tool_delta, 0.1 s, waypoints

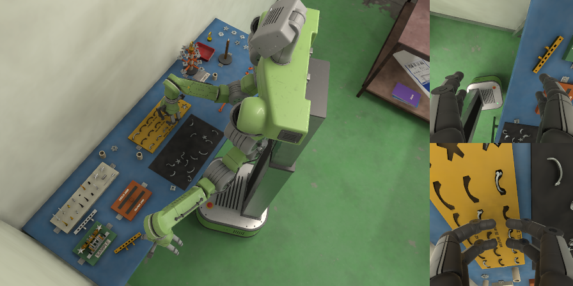R -110 1471 900, -13 98 -14, 73 0 -68, 14, tips 19 -15 131, 18 15 131, -18 14 131, -18 -15 131. L -90 1377 284, 0 100 0, -93 0 38, 126, tips 18 74 147, 18 -74 147, -18 -74 147, -18 74 147. Base. Camera 1505, 8 88 47, 100 -9 0

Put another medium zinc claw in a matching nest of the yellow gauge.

R501531493501500506499t500500500i500499500m500500500r500500500 L500499500 B500500500
